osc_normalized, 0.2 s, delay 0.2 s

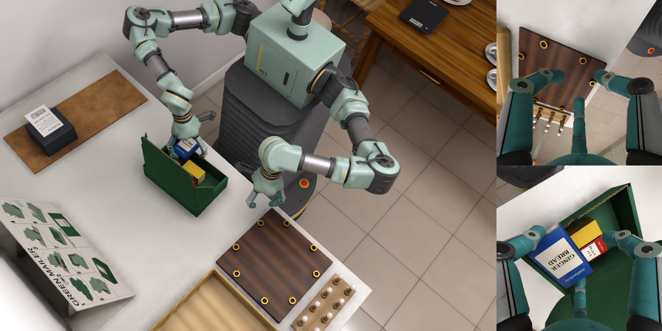R 460 -23 132, -2 25 -97, 83 54 12, 89, tips 0 -58 147, 38 22 146, -48 30 147. L 454 271 189, 8 4 -100, -62 -78 -8, 47, tips 0 31 146, 27 -16 147, -27 -16 147. Base. Camera 1044 561 1489, -43 -26 -86, -68 73 11

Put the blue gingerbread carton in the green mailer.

[0.066, 0.206, -0.010, 0.000, 0.000, 0.000, -0.08, 0.000, 0.000, 0.000, 0.000, 0.000, 0.000, 0.000, 0.000, 0.000, 0.000, 0.002, -0.001, 0.000, 0.000, 0.000, 0.34, 0.000, 0.000, 0.000, 0.000, 0.000, 0.000, 0.000, 0.000, 0.000, 0.000, 0.000, 0.000]
